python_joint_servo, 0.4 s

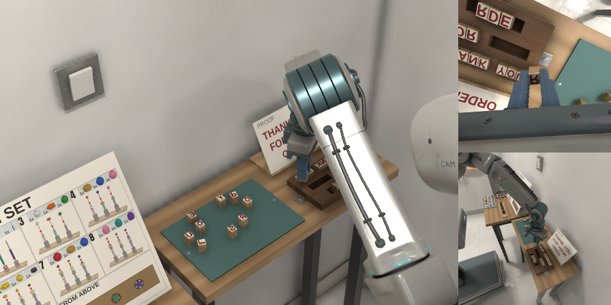R joints 12 51 -27 84 27 51 106, 580 -286 68, 0 0 -100, -45 89 0, 14. Torso joints 525. Base. Camera -171 533 1056, 59 -48 -64, -65 -76 -3
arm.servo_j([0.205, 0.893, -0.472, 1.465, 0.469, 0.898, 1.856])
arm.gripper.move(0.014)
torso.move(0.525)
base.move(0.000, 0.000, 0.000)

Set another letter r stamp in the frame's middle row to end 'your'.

arm.servo_j([0.196, 0.953, -0.568, 1.444, 0.580, 0.922, 2.216])
arm.gripper.move(0.000)
